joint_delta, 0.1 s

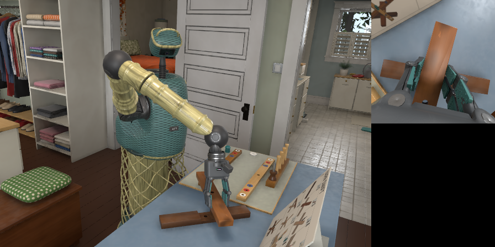R joints 131 25 33 91 -68 -52 69, 868 -224 85, 30 -13 -95, -38 -93 1, 50. Torso joints 533. Base. Camera 1556 -834 669, -79 53 -31, 54 84 5

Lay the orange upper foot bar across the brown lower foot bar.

R476527508466495500427490 B500500500
